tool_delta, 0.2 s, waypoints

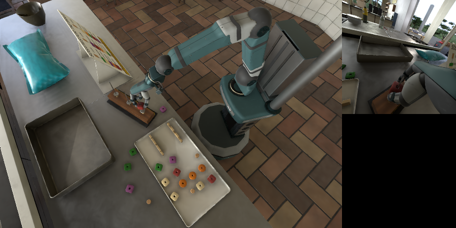R -152 688 386, -4 94 -34, -99 0 13, 14, tips 16 26 124, 15 65 125, 7 45 62. Camera 810, -1 90 44, 100 1 0

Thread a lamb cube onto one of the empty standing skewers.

R490500524500500500486t501511497i501489497m500500500
